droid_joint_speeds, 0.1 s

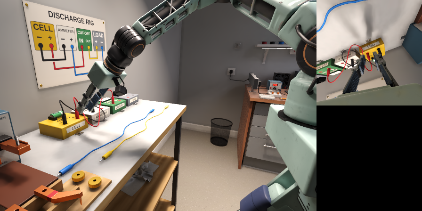R joints -133 -54 -119 110 -110 36 91, 675 -28 107, 65 -3 -76, 15 98 9, 30. Torso joints 352. Base. Camera 251 452 298, 30 -91 -30, -95 -32 2

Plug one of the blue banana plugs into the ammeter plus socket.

[0.04, -0.02, 0.36, -0.28, 1.62, 0.37, -0.48, 0.78, 0.000, 0.000, 0.000, 0.00]
